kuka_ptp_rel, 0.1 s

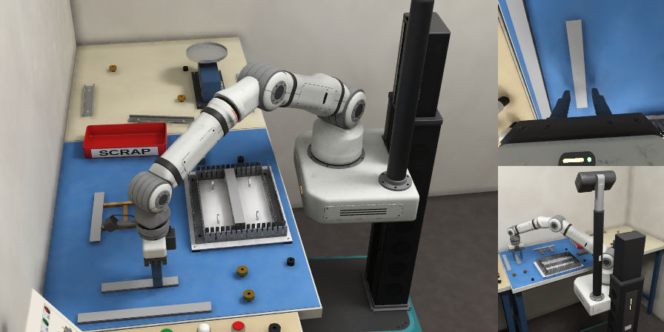R joints -47 55 56 0 70 42, 546 516 883, 0 0 -100, 8 -100 0, 41. Torso joints 431. Base. Camera 422 1657 1959, -5 -82 -57, -100 6 0

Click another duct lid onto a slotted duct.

PTP_REL {A1 0.21, A2 0.93, A3 -1.41, A4 0.01, A5 0.51, A6 -0.22}
